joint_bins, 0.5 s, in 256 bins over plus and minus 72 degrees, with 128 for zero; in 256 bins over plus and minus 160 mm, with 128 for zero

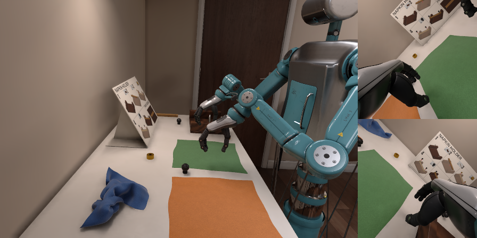R joints 32 25 -36 120 13 -95 42, 472 -155 93, 0 0 -100, 100 0 0, 50, tips 15 15 125, 21 79 126, 4 81 125. L joints 34 24 -43 118 14 -92 43, 466 113 82, 0 0 -100, -99 11 0, 50, tips 15 -15 125, 21 -79 126, 4 -81 125. Torso joints 347. Base. Camera 605 895 436, 0 -95 -30, -100 -2 4

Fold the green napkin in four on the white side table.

126 119 119 118 117 134 132 102 129 136 127 128 122 127 128 124 127 129 126 126 117 128 138 124 103 129 120 127 128 134 127 128 132 127 128 128 128 128
